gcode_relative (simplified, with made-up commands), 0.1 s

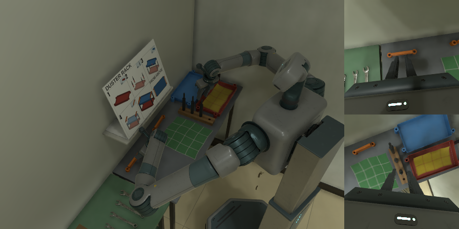R 616 -120 195, 25 -4 -97, -15 -99 0, 40. L 583 382 94, 48 19 -85, 35 -93 0, 20. Base. Camera -320 914 1474, 53 -45 -72, -66 -75 -1

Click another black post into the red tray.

T1 G91 G1 X-0.1 Y-0.1 Z-21.1
